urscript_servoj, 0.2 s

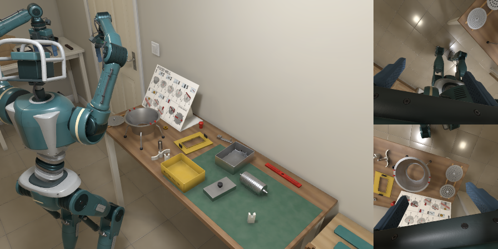R joints 156 15 -127 74 -29 102 -137, 403 -105 460, 0 0 -100, 0 100 0, 110. L joints -10 145 46 86 147 -110 36, 341 240 484, 0 0 -100, 0 -100 0, 110. Torso joints 406. Base. Camera -795 -984 1020, 78 30 -55, 36 -93 0
servoj([2.7222, 0.2685, -2.2099, 1.2862, -0.5023, 1.7725, -2.3900]) # right
rq_move(0) # right
servoj([-0.1789, 2.5335, 0.8089, 1.5023, 2.5599, -1.9153, 0.6302]) # left
rq_move(0) # left
set_torso([0.406])
set_base([0.000, 0.000, 0.0000])

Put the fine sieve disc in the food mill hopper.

servoj([2.6983, 0.2799, -2.1860, 1.3062, -0.5270, 1.7565, -2.3689]) # right
rq_move(93) # right
servoj([-0.1803, 2.5354, 0.8091, 1.4991, 2.5602, -1.9164, 0.6292]) # left
